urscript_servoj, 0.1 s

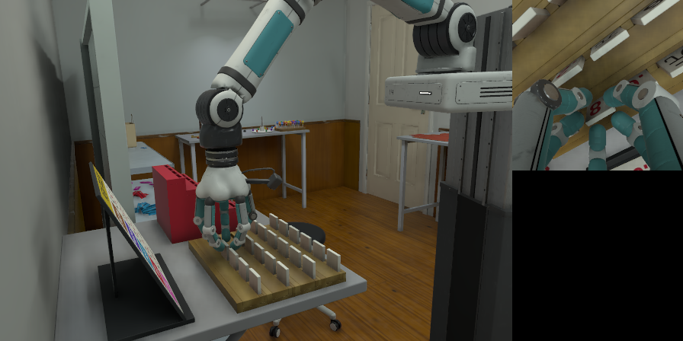R joints -26 62 78 0 40 4, 620 272 36, 0 0 -100, 93 37 0, 29, tips 0 -22 147, 22 -7 147, 13 18 147, -13 18 147, -21 -7 146. Torso joints 879. Camera 596 968 324, -5 -98 -22, -100 6 -3
servoj([-0.4497, 1.0841, 1.3608, 0.0039, 0.6949, 0.0720])
rq_move(208)
set_thumb([0.000, -0.022, 0.147])
set_index([0.022, -0.007, 0.147])
set_middle([0.013, 0.018, 0.147])
set_ring([-0.013, 0.018, 0.147])
set_little([-0.021, -0.007, 0.146])
set_torso([0.879])

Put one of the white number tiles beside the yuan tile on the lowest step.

servoj([-0.4490, 1.0991, 1.3504, 0.0039, 0.6899, 0.0712])
rq_move(226)
set_thumb([0.000, -0.016, 0.147])
set_index([0.015, -0.005, 0.147])
set_middle([0.009, 0.013, 0.147])
set_ring([-0.009, 0.013, 0.147])
set_little([-0.015, -0.004, 0.146])
